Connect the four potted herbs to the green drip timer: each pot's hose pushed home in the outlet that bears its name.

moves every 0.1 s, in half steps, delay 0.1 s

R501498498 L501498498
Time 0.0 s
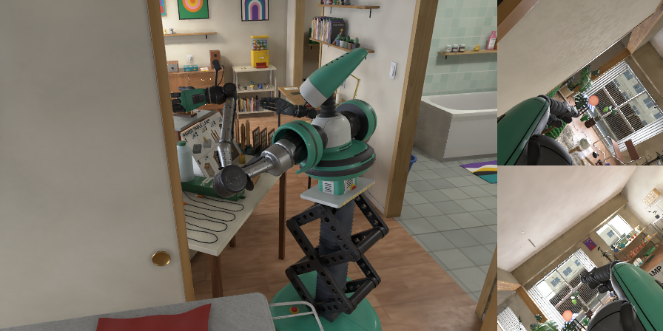C525 R519622680424496435440467573096t515488623i521606624m504606625r487607622l472604602e633690682 L424580584418504556556491582096t515512623i521394624m504394625r487393622l472396602e479640521

L507488494503500503500
L525450477508498512500
L557392443518494528500
R504500499 L601342406529492544500
L643320373536490554500
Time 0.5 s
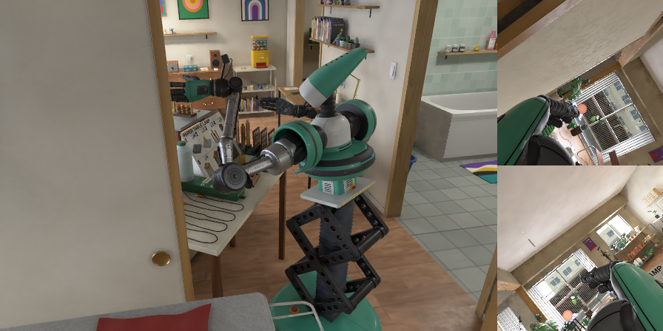C525 R519622680424496435440467573096t515488623i521606624m504606625r487607622l472604602e632690682 L432563576417486554555491583096t515512623i521394624m504394625r487393622l472396602e479637521

L677330353539490560500
L687366351539490558500
L668410371532492549500
L622450408522494535500
L561478452514496519500
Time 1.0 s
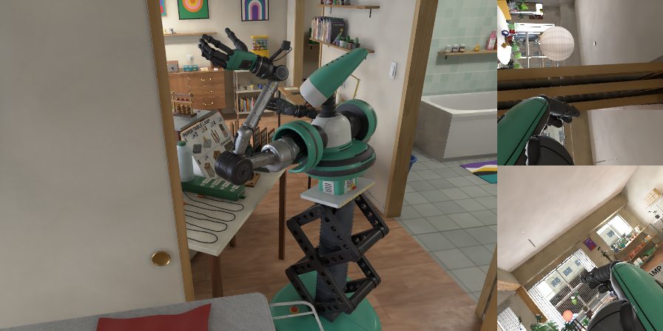C525 R520622680424496435440467573096t515488623i521606624m504606625r487607622l472604602e633690682 L477525539433434534553490585096t515512623i521394624m504394625r487393622l472396602e483625516

L519494484
hold
hold
hold
hold
hold
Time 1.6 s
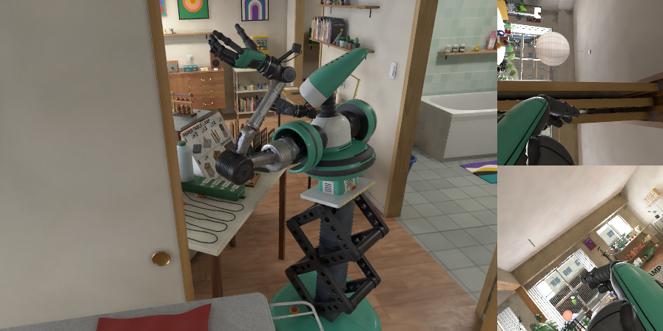C525 R519622680424496435440467573096t515488623i521606624m504606625r487607622l472604602e633690682 L481523536436430531552490585096t515512623i521394624m504394625r487393622l472396602e484623515

hold
L503500497
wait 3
B500502501
B499507505
B497513511
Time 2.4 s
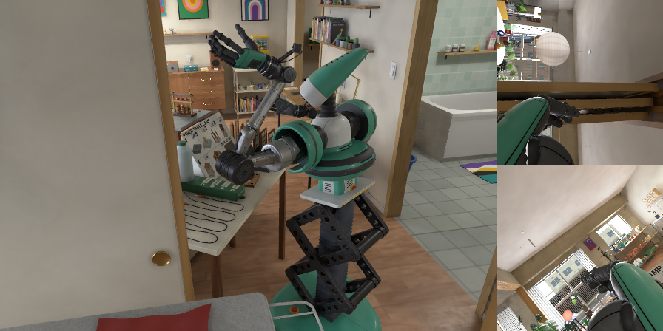C525 R519622680424496435440467573096t515488623i521606624m504606625r487607622l472604602e632690682 L481523535436430531552490585096t515512623i521394624m504394625r487393622l472396602e484623515

L497502490 B495520516
B493528521
B492534526
B491538530
B490542533
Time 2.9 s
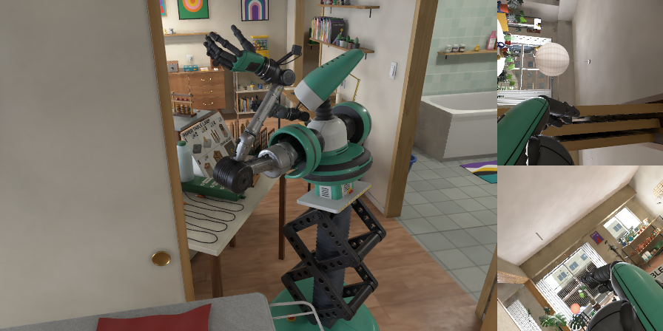C525 R507622665428496430435467568096t515488623i521606624m504606625r487607622l472604602e620690674 L479523518434430526546490588096t515512623i521394624m504394625r487393622l472396602e483623497

B489546535
B488548537
B487549538
B488549537
B488548537
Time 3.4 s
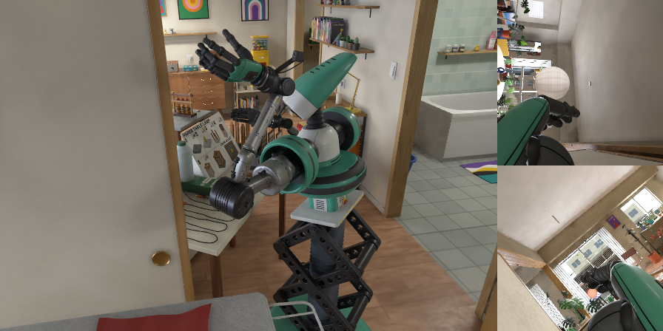C525 R486622632438496421426467559096t515488623i521606624m504606625r487607622l472604602e597690656 L478523482431430517534490594096t515512623i521394624m504394625r487393622l472396602e484623463

B489546535
B490542532
B491537529
B492532525
B494526520
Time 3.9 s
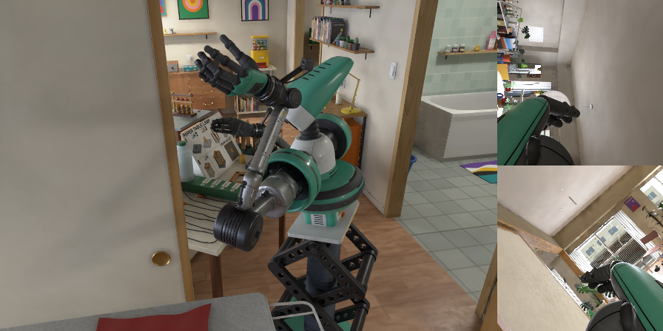C525 R470622597449496414420467549096t515488623i521606624m504606625r487607622l472604602e577690636 L480524448429430508522490597096t515512623i521394624m504394625r487393622l472396602e490623430

B496519515
B497512509
hold
hold
hold
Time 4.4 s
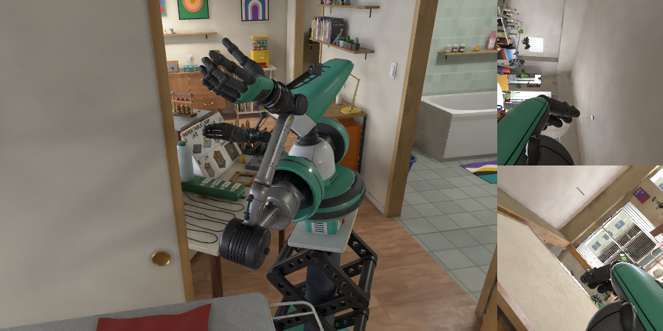C525 R465622583453497412417467545096t515488623i521606624m504606625r487607622l472604602e570690628 L483524434429430505517489598096t515512623i521394624m504394625r487393622l472396602e493623418

hold
hold
hold
hold
hold
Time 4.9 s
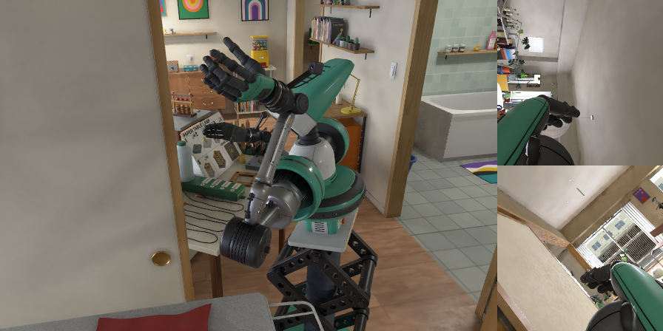C525 R466622584453496412417467545096t515488623i521606624m504606625r487607622l472604602e570690628 L483524435429430505517490598096t515512623i521394624m504394625r487393622l472396602e493623418

hold
hold
hold
Ri499500500m500493500r500499500
Ri497500500m500467494r500480501l501492504
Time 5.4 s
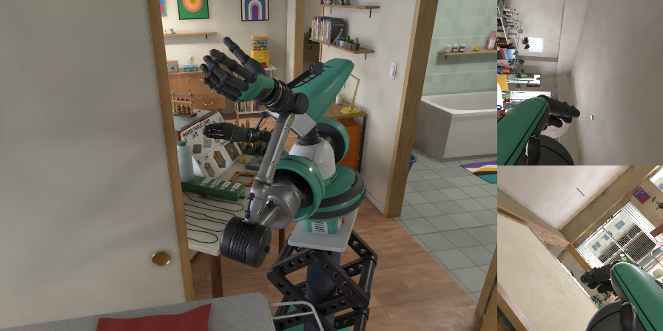C525 R466622584453496412417467545096t515488623i521606624m504606625r487607622l472604602e570690628 L484523436429430505517490598096t515512623i521394624m504394625r487393622l472396602e493623418

Ri495500500m501445473r501448487l503463506
Rm502451457r502438457l507439486
Ri497500500m502474462r502461448l506448460
Rm501493480r502488463l504476456
Rm500498493r501499488l500497475
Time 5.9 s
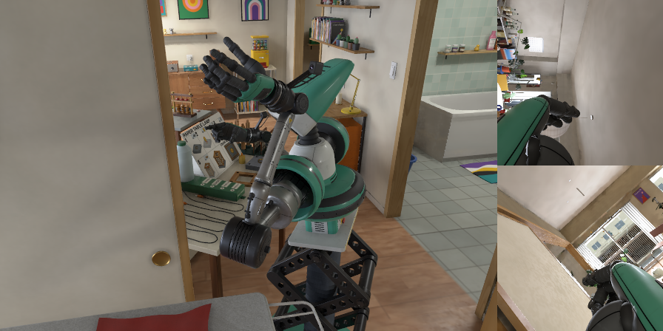C525 R466622584453496412417467546072t515488623i516604624m506545584r489540582l479542588e570690628 L484523436429430505517490598096t515512623i521394624m504394625r487393622l472396602e493623418

Rm500500495r500500498l500500492
Rr500500498l501500498
R501498498498498499500r500501497l500501497
R502492493489494499500r500500498l500501497e497498505
R505484486479486498500r500500499l500500498e496494509
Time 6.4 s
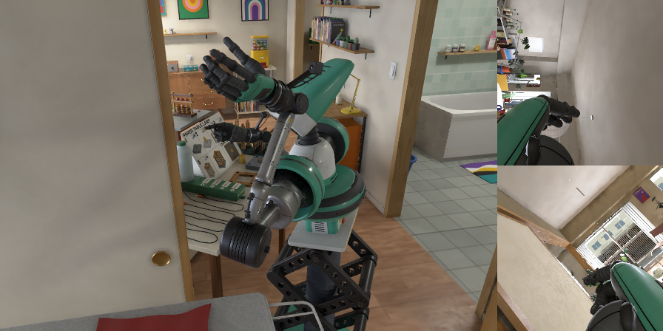C525 R466622584453496412417468545072t515488623i515605624m506544575r490540567l479539562e570690628 L484523436429430505517490598096t515512623i521394624m504394625r487393622l472396602e493623418

R505476482469478494500e493490512
R507470479458472491500e490488515
R507466481446466486500e489486520
R505464486438462480500e488482524
R498464494430458474500e487478527
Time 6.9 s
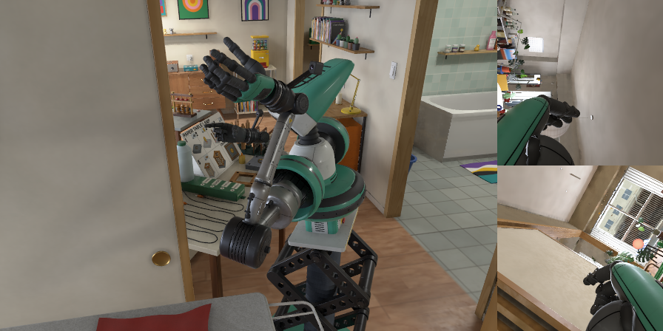C525 R468614579472468410407488534072t515488623i515605624m506544575r490540567l479539560e568687632 L484524436429430505517490598096t515512623i521394624m504394625r487393622l472396602e493623418

R491468505422456466500e487474527
R480476516414454459500e487472528
R466488528408456453500e488470530
R449508541405460443500
R436528553402462438500
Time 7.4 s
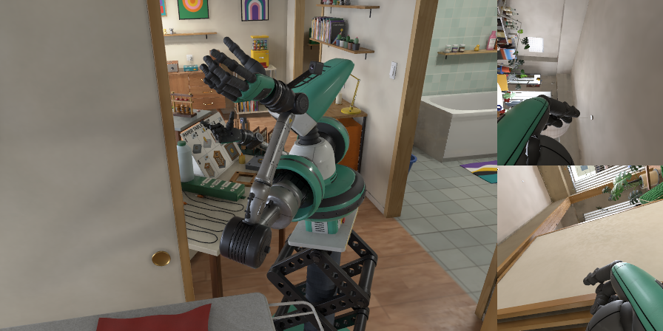C525 R464605583481417447406530486072t515488623i515605624m506544575r490540567l479539560e564680639 L484524436429430505517490598096t515512623i521394624m504394625r487393622l472396602e493623418

R427552560399470435500
R426578564398478431500
R429604567399486428500
R438622569402496430500e500462523
R453636569404506431500e501458525
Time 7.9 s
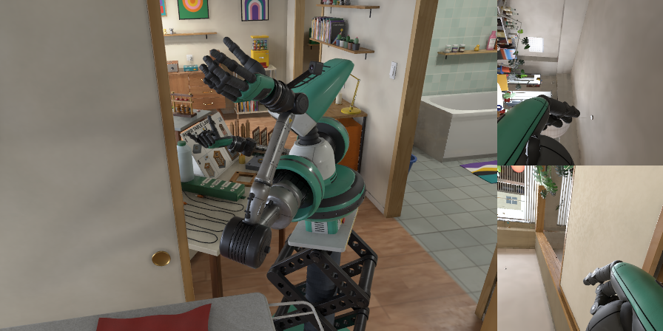C525 R444622602433428520440536429072t515488623i515605624m506544575r490540567l479539560e562670647 L484523436429430505517490598096t515512623i521394624m504394625r487393622l472396602e493623418

R473642568409514434500e503458524
R493644564416522438500e504462522
R510636559424528442500e505464517
R525624551432532448500e506468515
R535610544442534454500e505472511
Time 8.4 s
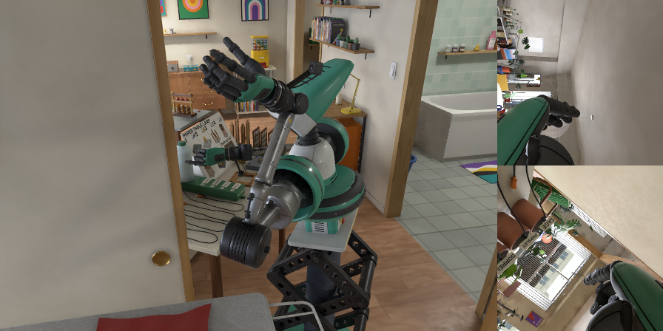C525 R437663622422511561439505421072t515488623i515605624m506544575r490540567l479539560e563660652 L483523436429430505517490598096t515512623i521394624m504394625r487393622l472396602e493623418

R537594537451532459500e505478509
R537574529462528467500e504482507
R533556522472524474500e504486505
R525536516481518483500e501490504
R515520508489512489500e501494502
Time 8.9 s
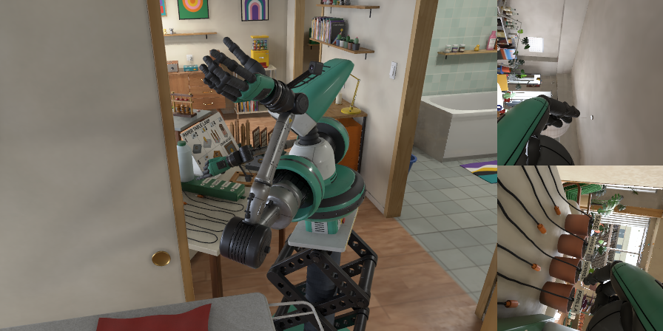C525 R448689632452560564419499441072t515488623i515605624m506544575r490540567l479539560e565655655 L483523436429430505517490598096t515512623i521394624m504394625r487393622l472396602e493623418

R507508502
hold
R499502498
hold
Rt500502501i500494502
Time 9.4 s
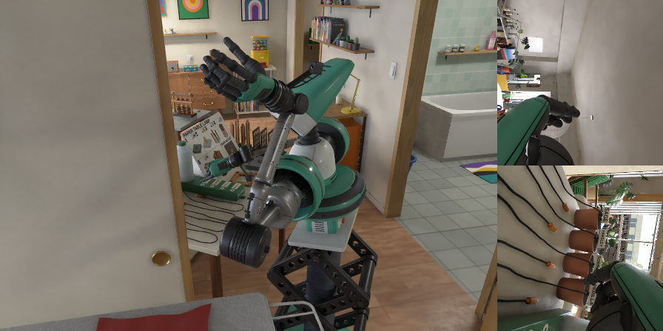C525 R451692633459565563416500445072t515488623i515605624m506544575r490540567l479539560e565654655 L484524436429430505517490598096t515512623i521394624m504394625r487393622l472396602e493623418

R498502501t500507501i500488501
R494504502t500512501i500486501
R487512506501498502500t500513501i500489500
R481518507i500490500
R477520508502500501500i500488500
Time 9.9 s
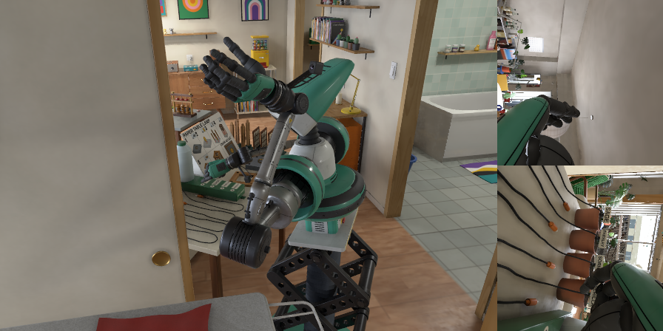C525 R448694634458565563417500445049t515502627i515589626m506544575r490540567l479539560e564655654 L484523436429430505517490598096t515512623i521394624m504394625r487393622l472396602e493623418

R477520508503500503500t500503499i500489500
R477522508503498503500t500509500i500488500
R477522508503498503500t500510500i500488500
R477522508t500508500i500494500
R477524508502498501500t500508500i500496500
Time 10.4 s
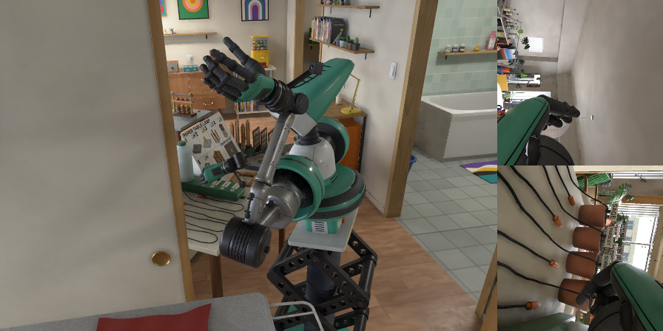C525 R442700636456563565417500444030t515512625i515570626m506544575r490540567l479539560e560659653 L484523436429430505517490598096t515512623i521394624m504394625r487393622l472396602e493623418

R478524510503498503500t500510500
R477522508t500511500
R477520508502500501500t500508498i501490497m500500499r500500499l500500499
R475522509503498503500t500502499i500499499l500501500
R480524510503498503500t500502500l501500500
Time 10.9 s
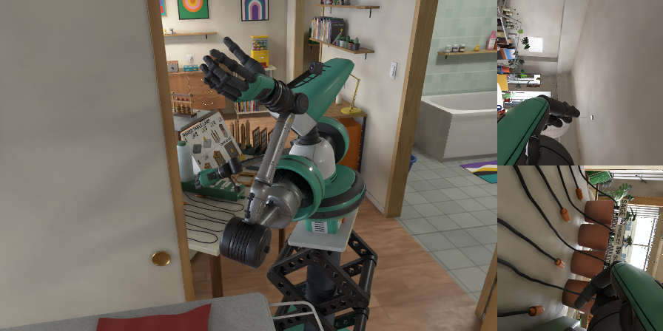C525 R436706639454560566418500443013t515525624i516563624m506544574r490540566l479539559e556663650 L484523436429430505517490598096t515512623i521394624m504394625r487393622l472396602e493623418

R486528508i499505501l501500500
R493532506m500500501
R499536504
R502536506
R501534504
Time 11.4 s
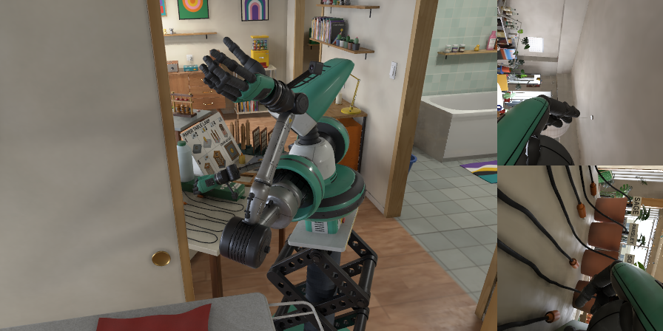C525 R433715641453559566418500443014t515527625i515567625m506544575r490540566l479539559e553667647 L484523436429430505517490598096t515512623i521394624m504394625r487393622l472396602e493623418

R502530501
R501522502
R501516502
R501514502
R500510500
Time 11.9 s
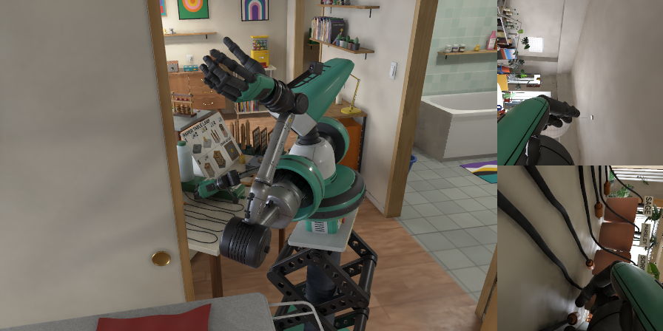C525 R433722641453559566418499442014t514527625i515567625m506544575r490540566l479539559e554670645 L484523436429430505517490598096t515512623i521394624m504394625r487393622l472396602e493623418

R500508500500500500500
hold
hold
R500506500t502503500i500497501
R500504500t503512497i502491498m500500498r500500499l500500499
Rt504524492i504479493m500500497r500500497l500500498
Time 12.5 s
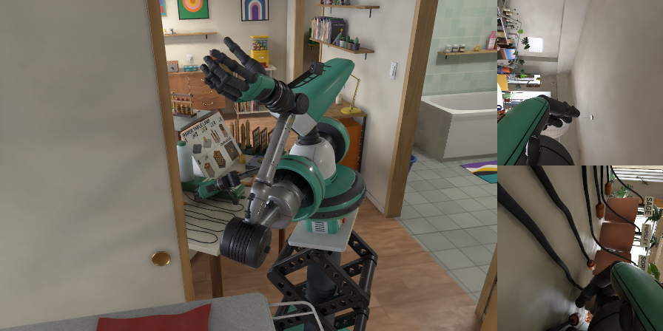C525 R433722641453559566418499442014t513527625i515567625m506544575r490540566l479539559e554671645 L484524436429430505517490598096t515512623i521394624m504394625r487393622l472396602e493623418

R501504502t505531487i506470487m500500497l500500497
Rt503523491i505475489m500500497r500500497
Rt503521492i505475489m500500497r500500497l501500498
R503498503498502499500t503521491m500500497r500500497l501501498
R505490503496502499500t503523490i505474488m500500497r500500497l501501498
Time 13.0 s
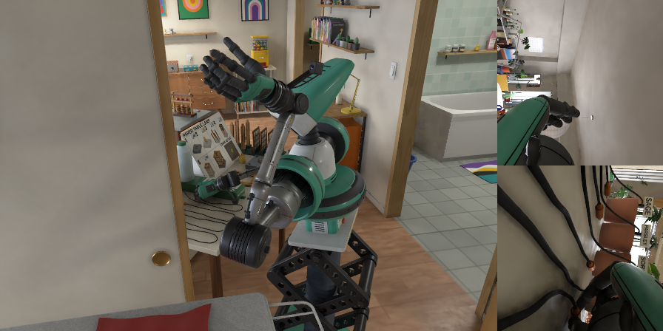C525 R433722641453559566418499442000t515538622i516561624m506544570r490540562l479539556e553671645 L484524436429430505517490598096t515512623i521394624m504394625r487393622l472396602e493623418

R505474503492504500500m500500497r500500497l500500498e502482514
R505458503487508499500t502516494i504480493m500500497l500500498
R509454504483512498500t501508498i501488497m500500497r500501498l500500498
R511452503477514498500i500489497m500500497l500501498
R516458504473516499500
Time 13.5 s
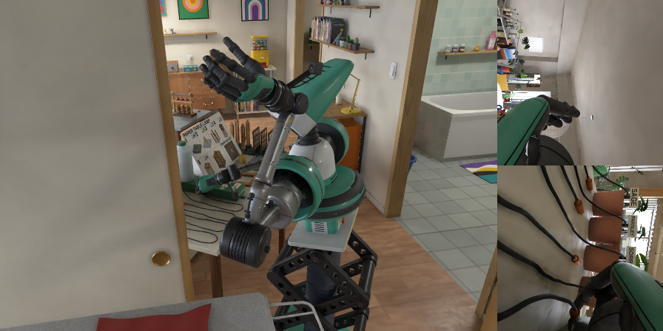C525 R435715642457565563415494448000t515537623i518560625m507544565r491540558l479540553e555666648 L483523436429430505517490598096t515512623i521394624m504394625r487393622l472396602e493623418

R516462506471518500500t502513496i502488496m500501498r499501499l500501499
R517468508468520498500
R517468508468520498500
R519468507468520498500r500502499l500501500
R519468507468520498500
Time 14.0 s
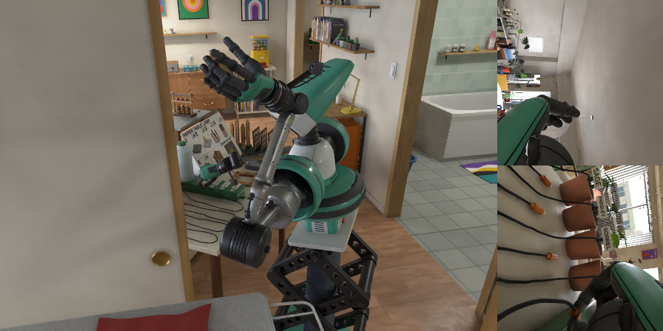C525 R439705643467581548407483467001t515536623i516560625m507545562r490541557l478541551e558662651 L484523436429430505517490598096t515512623i521394624m504394625r487393622l472396602e493623418

R517470510468520498500
R517472510468518498500
R519476509468518498500
R521480509468520498500
R521486509468520498500
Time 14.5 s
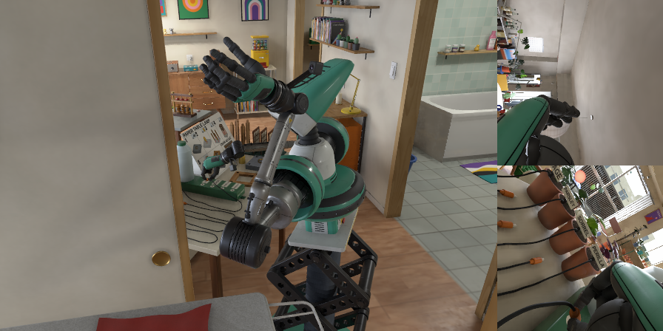C525 R445698644475593527403477490001t515536623i516560625m507545562r490543556l478542551e563658653 L484523436429430505517490598096t515512623i521394624m504394625r487393622l472396602e493623418

R521492509468520498500
R521498509468520498500
R521498509468520498500
R521500509468520498500
R521500509468520498500e522482506
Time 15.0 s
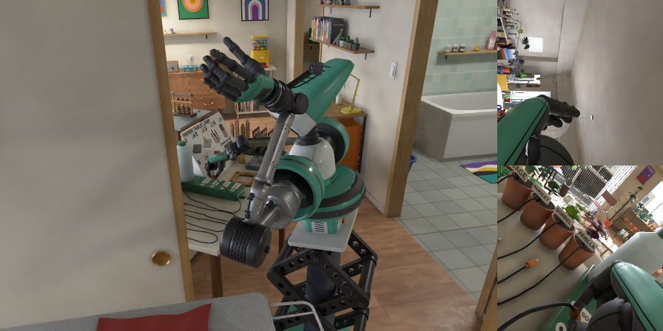C525 R451696646479598503403479516001t515536623i516560625m507545562r490543556l478542551e568655654 L484523436429430505517490598096t515512623i521394624m504394625r487393622l472396602e493623418

R522500511468518498500
R522500511468518498500
R523502508468520498500
R523500508469520500500
R524500510468520498500
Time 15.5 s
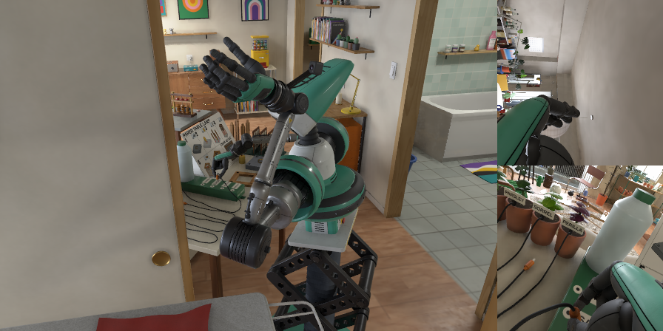C525 R457697647478595478408488538001t515536623i516560625m507545562r490543556l478542551e574651656 L484523436429430505517490598096t515512623i521394624m504394625r487393622l472396602e493623418

R521502509468520498500
R521508509468518498500
R519512509469518500500
R516516506473518499500
R514518505477514498500
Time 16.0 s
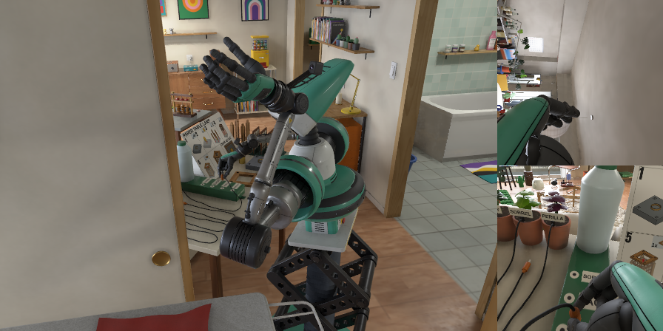C525 R462698649473585455417503556001t515536623i516560625m507545562r490543556l478542551e581647656 L484523436429430505517490598096t515512623i521394624m504394625r487393622l472396602e493623418

R509516504483510498500
R505510503490506501500
hold
R500502500
hold
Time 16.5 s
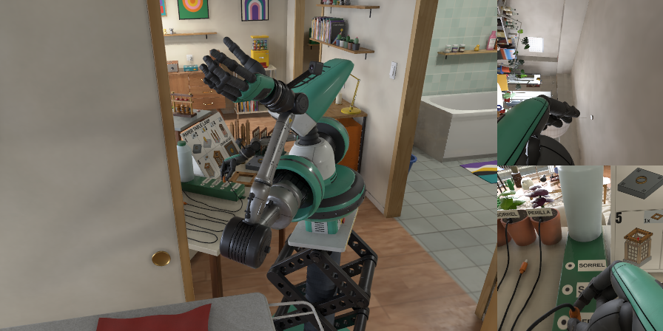C525 R464701649469578446422511562001t515536623i516560625m507545562r490543556l478542551e583647656 L484523436429430505517490598096t515512623i521394624m504394625r487393622l472396602e493623418

hold
R499500496
R496500493
R492502488499500498500
R489504484
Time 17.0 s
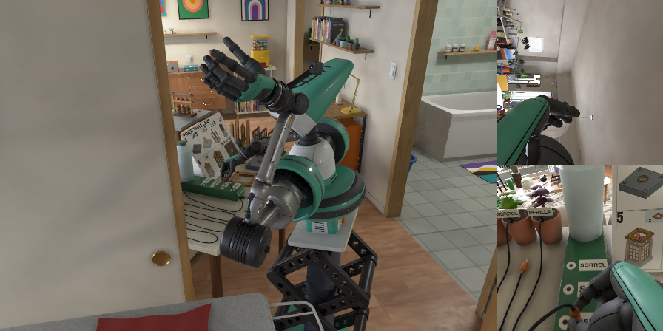C525 R464701648469578446422511562001t515536623i516560625m507545562r490543556l478542551e582647656 L484523436429430505517490598096t515512623i521394624m504394625r487393622l472396602e493623418

R489506482
R490506486
R493506491
R496506495
R499506498
